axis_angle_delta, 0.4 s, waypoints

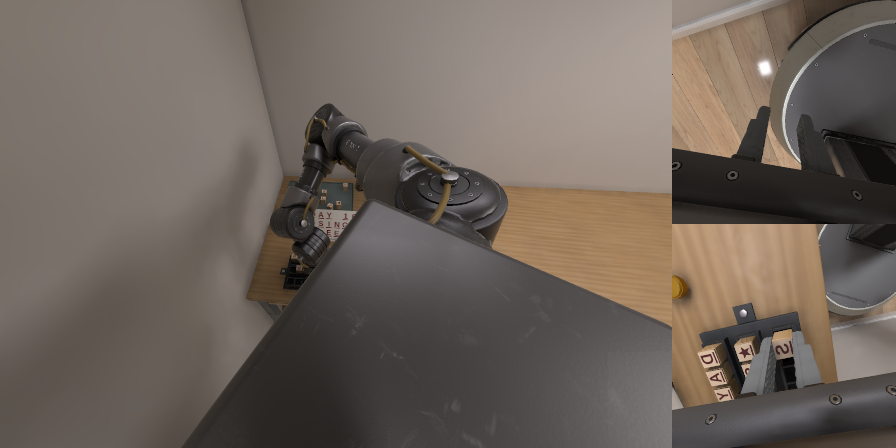R 268 -293 899, -13 -7 -99, -47 88 0, 19. L 73 254 480, 0 0 -100, 0 -100 0, 30. Base. Head -58 53. Camera 90 -63 1573, 32 -51 -79, -85 -53 0

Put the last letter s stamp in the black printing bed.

right position: 0.0 0.0 -1.2; gripper: 0.9
left position: 0.0 0.0 0.0
base: 0.0 0.0 0.0
